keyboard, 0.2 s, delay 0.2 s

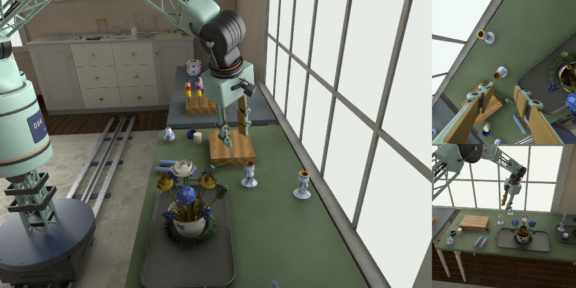R 48 454 895, 11 95 30, -75 28 -60, 56. Base. Camera 689, -1 48 88, 100 3 0

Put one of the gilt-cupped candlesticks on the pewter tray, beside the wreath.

> d18 f27 w20 k6 e2 j2
